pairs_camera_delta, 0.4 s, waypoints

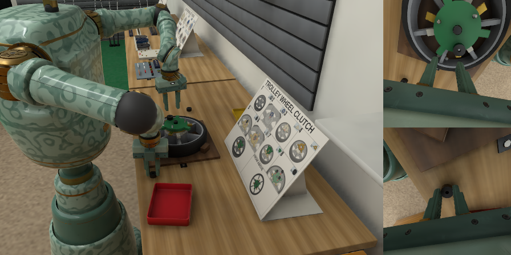R -131 150 1055, 1 86 52, 100 -2 3, 22. L -77 -84 1224, 2 86 51, -94 20 -29, 35. Base. Camera 679, -1 -86 -51

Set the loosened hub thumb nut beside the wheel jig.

R: position x=+1 y=+2 z=+0 rotation rx=-0.1 ry=-0.1 rz=-0.1 grip=-22 | L: position x=-9 y=+32 z=-16 rotation rx=+0.0 ry=+20.5 rz=+12.5 | base forward=+0 left=+0 turn_left=+0.0
